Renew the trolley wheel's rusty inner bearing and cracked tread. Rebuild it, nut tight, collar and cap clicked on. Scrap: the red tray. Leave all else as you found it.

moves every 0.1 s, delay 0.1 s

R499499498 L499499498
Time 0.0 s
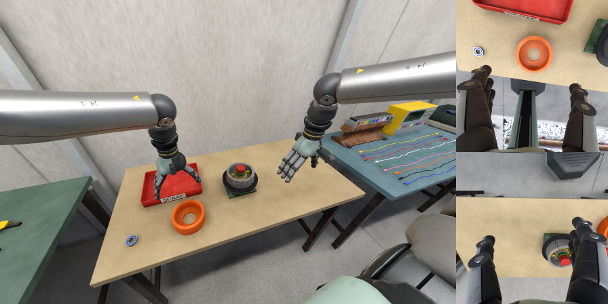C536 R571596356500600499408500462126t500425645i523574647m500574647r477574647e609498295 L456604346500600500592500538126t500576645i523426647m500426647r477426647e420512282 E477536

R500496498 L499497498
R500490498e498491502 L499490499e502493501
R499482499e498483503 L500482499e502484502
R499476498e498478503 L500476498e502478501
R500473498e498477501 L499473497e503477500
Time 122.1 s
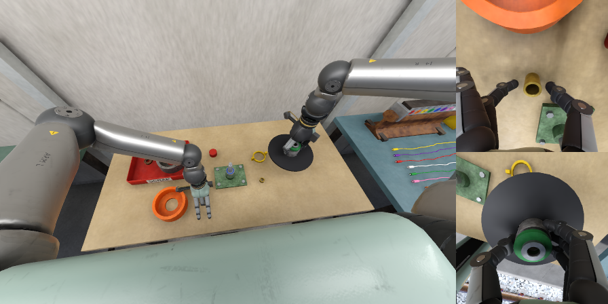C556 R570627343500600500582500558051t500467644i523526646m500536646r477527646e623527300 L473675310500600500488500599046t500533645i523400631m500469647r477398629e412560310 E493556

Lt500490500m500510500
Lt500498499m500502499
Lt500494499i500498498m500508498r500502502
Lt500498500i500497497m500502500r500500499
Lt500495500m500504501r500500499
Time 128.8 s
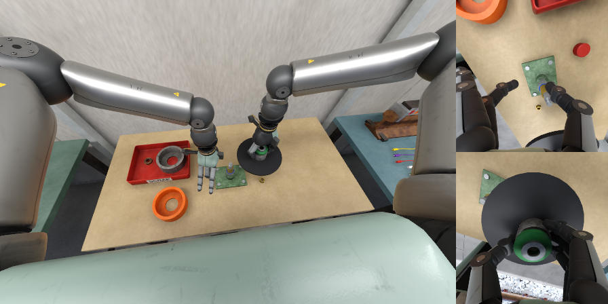C556 R534628338500600499582500558051t500467644i523526646m500536646r477527646e598524320 L483639326502600505523494597045t500532645i523401632m500469646r477398629e419530312 E493556

R464497494e467500512 L453510476503522499500
R464498494e466502511 L453510476503522499500
R464500494e465503510 L453510476503522498500e444513465
R465503494e466504509 L453510477502522498500e439521455
R473511495e472509507 L452510476502522498500e440527445
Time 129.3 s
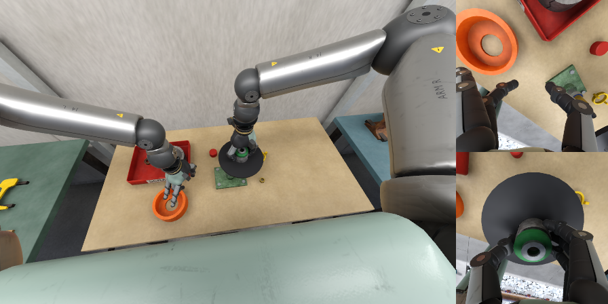C556 R512629336500600500582500558051t500467644i523526646m500536646r477527646e576525327 L455646313508599510564487576045t500532645i523401632m500469646r477397629e384535293 E493556

R483518496e480514506 L453510477503522497500e445527436
R494522498e488515504 L455510477502522497500e453524433
R500522499e496507503 L456509478502522498500e464518432
R503521499e496516503 L460508480502520498500e473514439
R502517499e498517503 L466507483502517498500
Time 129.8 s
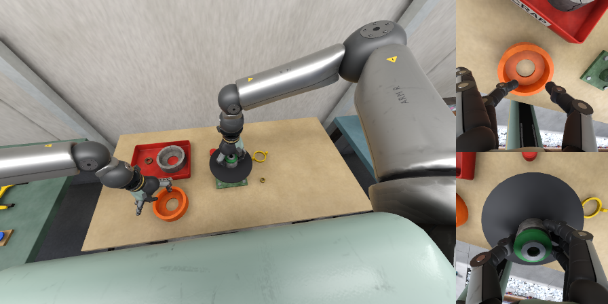C556 R506639335500600499582500557051t500467644i523526646m500536646r477527646e571531329 L432651302516598508586482547045t500532645i523401632m500469646r477397629e364545264 E493556

R502513499e496512501 L475506487501512499500
R500505500e496504500 L485503493500508499500
R501501499e497502500 L493501495
hold
hold
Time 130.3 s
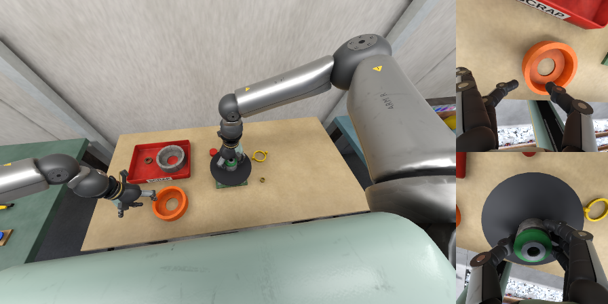C556 R506645335500600500582500557051t500467644i523526646m500536646r477527646e570536330 L420653296521598506593478529045t500532645i523401632m500469646r477397629e358547247 E493556

R502497499 L502499499
hold
hold
hold
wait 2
R502497499 L502499500
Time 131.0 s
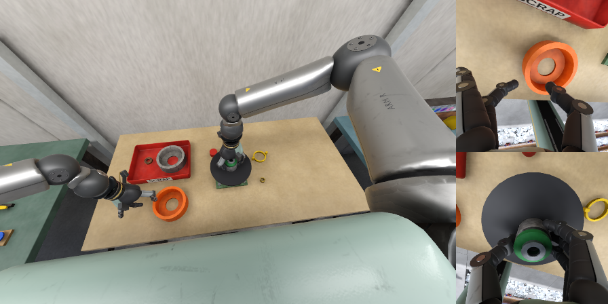C556 R506646335500600500582500557051t500467644i523526646m500536646r477527646e570536330 L420653296521598506593479529045t500532645i523401632m500469646r477397629e358547247 E493556

L503499500
hold
hold
hold
R501499498
R501501498
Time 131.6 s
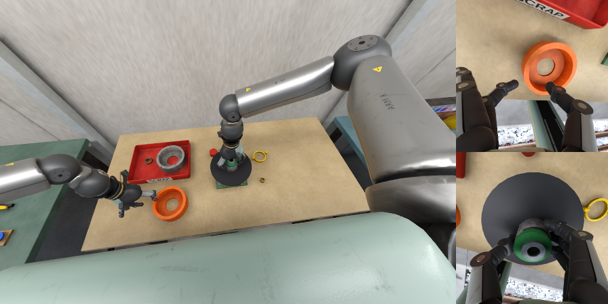C556 R506646335500600500582500557051t500467644i523526646m500536646r477527646e570536330 L420653297521598506593479529045t500532645i523401632m500469646r477397629e358547248 E493556

R501504498
R501506499
R501507499
R501506499
R501504499
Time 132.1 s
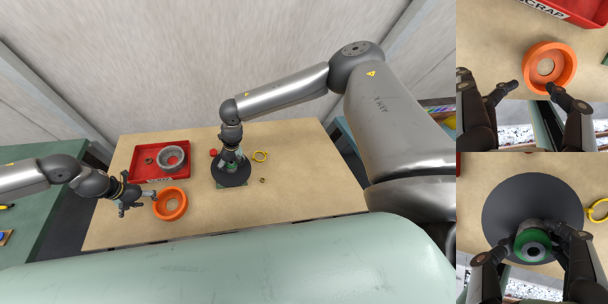C556 R506650335500600499582500557051t500467644i523526646m500536646r477527646e569538331 L420653297521598506593479529045t500532645i523401632m500469646r477397629e358547248 E493556

R501502499
R501500499
hold
Rt500535486m500472491r500486497
hold
hold
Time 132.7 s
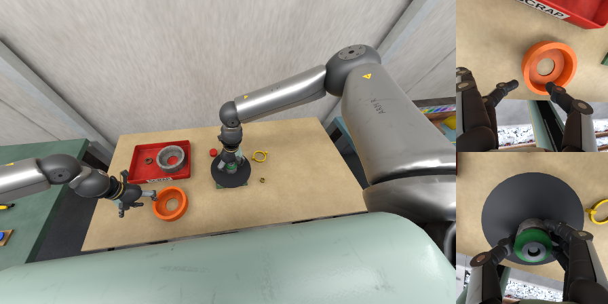C556 R506652335500600500582500557051t500467644i523526646m500536646r477527646e569540331 L420653297521598506593479529045t500532645i523401632m500469646r477397629e358547248 E493556

R501499499
R501501499
R501504499
R501505499
R501505499
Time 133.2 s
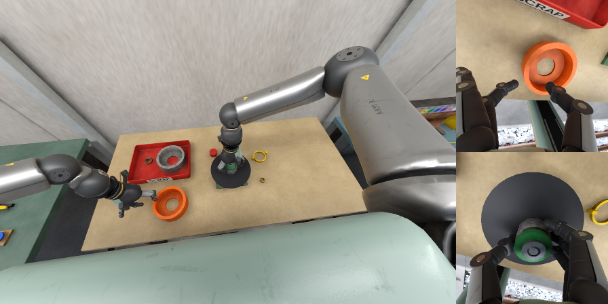C556 R506653335500600500582500557051t500467644i523526646m500536646r477527646e568541331 L420653297521598506593479529045t500532645i523401632m500469646r477397629e358547248 E493556

R500503499
hold
R501499499
R501499499
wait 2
R501500499t500519496i500493499m500485497r500493499
R501499499t500501500i500499500m500499500r500499500
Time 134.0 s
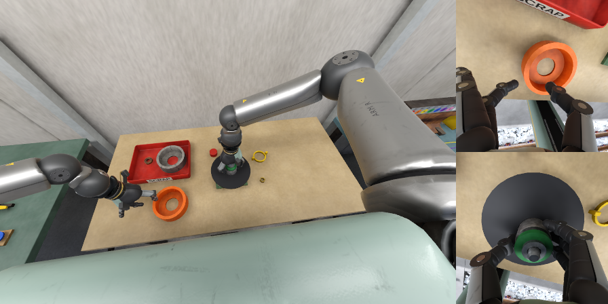C556 R506655335500600500582500557054t500466645i523527646m500537646r477528647e568543331 L420653297521598506593479529045t500532645i523401632m500469646r477397629e358547248 E493556

Rt500499500i500501500m500501500r500501500
hold
Rt500500499i500501500r500501500
Ri500501500m500501500r500501500
Rt500496500i500505500m500504500r500505500
R501498499t500491500i500514500m500509500r500513499
R501495499t500488501i500518500m500511500r500516500
R501490499t500491500i500513500m500508500r500512500
R502482499t500495500i500506500m500503500r500506500
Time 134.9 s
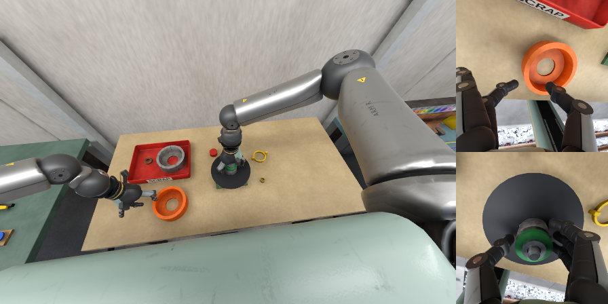C556 R506654335500600500582500557074t500456645i523542646m500547647r477542647e568541331 L420653297521598506593479529045t500532645i523401632m500469646r477397629e358547248 E493556

R502476499i500501500m500499500r500501500
R501472499m500498500
R501472499m500497500
R502479499m500497500
R501487499
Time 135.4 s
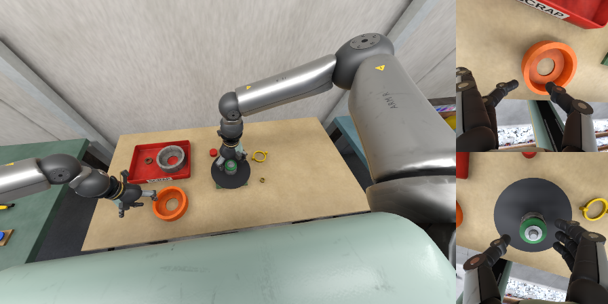C556 R506642335500600500582500557076t500454645i523545646m500547646r477545647e571534330 L420653297521598506593479529045t500532645i523401632m500469646r477397629e358547248 E493556

R501494499
R501498499
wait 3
Rt500498501i500503501m500501501r500503500
Rt500491503i500513500m500508502r500513500
Rt500483503i500537495m500518502r500535496
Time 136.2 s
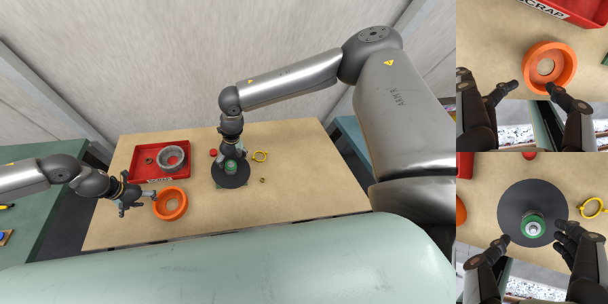C556 R506639335500600500582500557075t500453645i523546647m500546647r477545647e571532330 L420653297521598506593479529045t500532645i523401632m500469646r477397629e358547248 E493556

Rt500476500i500545488m500524500r500546488
Rt500483499i500534488m500520498r500538486
Rt500487498i500520489m500511498r500523487
Rt500493498i500510493r500512491
Ri500508494
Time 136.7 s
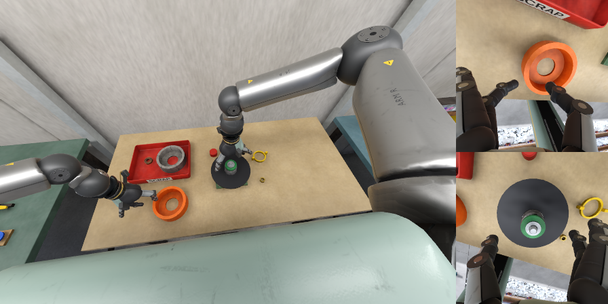C556 R506639335500600500582500557126t500429646i523594636m500573647r477596634e571532330 L420653297521598506593479529045t500532645i523401632m500469646r477397629e358547248 E493556

hold
R503497499t500502500m500497500
R506492498t500506500m500493500
R516493497t500509500m500491500
R530499496t500510499m500490499
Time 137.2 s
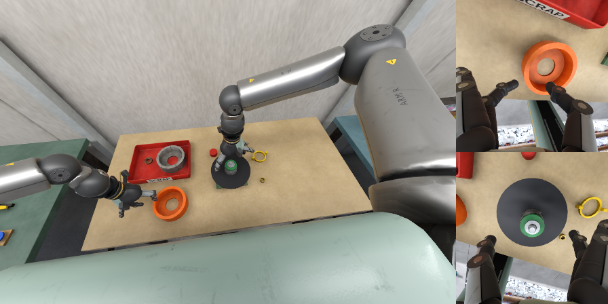C556 R507638335500600500582500558124t500428646i523602629m500570647r477602629e572531330 L420654297521598506593479529045t500532645i523401632m500469646r477397629e358547248 E493556

R542506494500499500500t500509499m500490499
R549513493t500508499m500490499e541502490
R551518493t500506500m500490500
R550521493t500506500m500489500
R546527493500499500500t500507500m500489500
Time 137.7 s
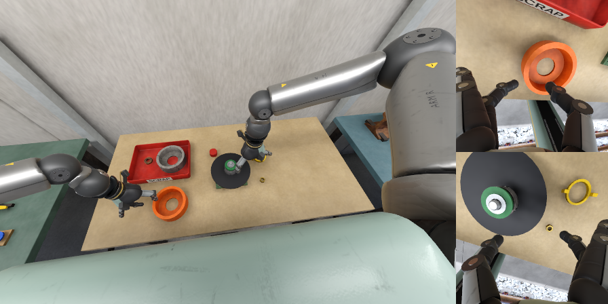C556 R529642332500600500581500558095t500441645i523602629m500554646r477602629e592532325 L420653297521598506593479529045t500532645i523401632m500469646r477397629e358547248 E493556

R539535494t500508500m500489500e531527487
R529540496t500508500m500489500e522534491
R518542497t500509500m500488500
R509535499t500509500m500488500
R503523499t500509500m500490500
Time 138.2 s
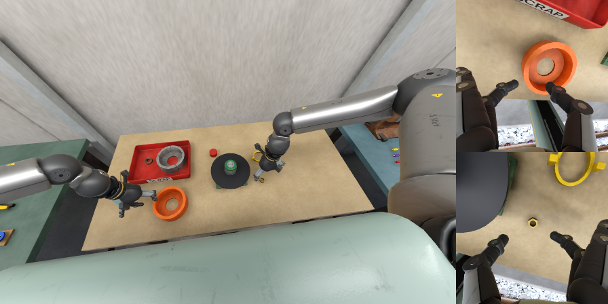C556 R546662330500600499581501559069t500451645i523602629m500537646r477602629e606547319 L420654297520598506593479529045t500532645i523401632m500469646r477397629e358547248 E493556

R500511499501500500500t500509500m500495500
R500504499t500509500m500497500
Rt500510500m500498500
Rt500511500
Rt500508498i500499501m500486497r500499501
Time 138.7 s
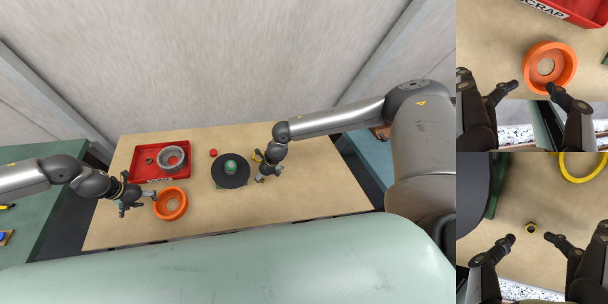C556 R547669330500600500581500559047t500463645i523602629m500528647r477602629e605551319 L420654297521598506593479529045t500532645i523401632m500469646r477397629e358547248 E493556

Rt500501499i500500499m500499500r500501500
Rt500502500m500503501
hold
Ri500502498
R501501499i500502498m500501500
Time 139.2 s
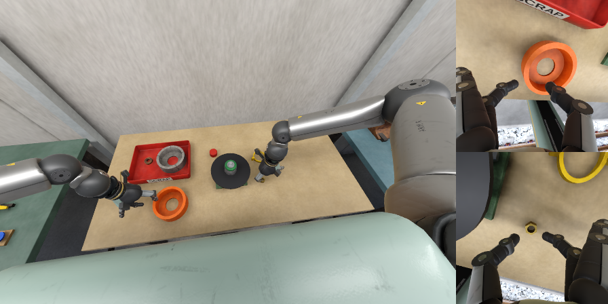C556 R547669330500600500581500559039t500470645i523599633m500526647r477602630e605551319 L420654297520598506593479529045t500532645i523401632m500469646r477397629e358547248 E493556

R501505499t500501500
R500510499r500502498
R500516499500501500500i500502498
R500516499i500505495
R500512499
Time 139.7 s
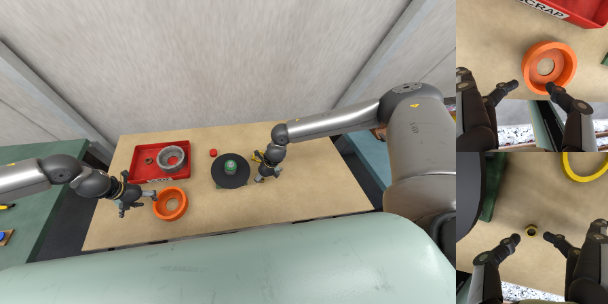C556 R547673330500600500581500558038t500471645i523597634m500527647r477601631e604554319 L420654297520598506593479529045t500532645i523401632m500469646r477397629e358547248 E493556

R501506500
hold
R501500498
hold
hold
